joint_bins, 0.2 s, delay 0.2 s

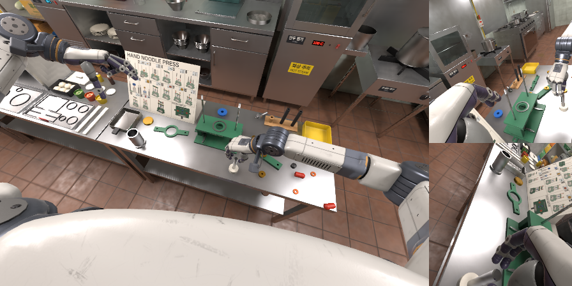R joints 54 39 -86 108 53 -44 6, 438 -28 887, 0 0 -100, 39 92 0, 27, tips 15 26 124, 24 67 125, 7 68 125, -10 40 62, -21 39 56. L joints 43 72 -29 84 127 -81 -42, 496 379 1157, -15 -42 -90, -59 76 -26, 96, tips 15 12 123, 23 -106 124, 6 -106 125, -10 -40 66, -21 -39 60. Torso joints 805. Base. Head 9 58. Camera 118 11 1502, 52 8 -85, 16 -99 0

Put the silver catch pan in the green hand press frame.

138 142 136 134 154 128 118 71 128 128 128 128 128 128 128 128 128 128 128 129 128 128 129 119 132 126 124 118 141 127 247 128 124 129 128 130 128 128 130 128 128 128 128 128 128 128 128 128 128 128 128 128
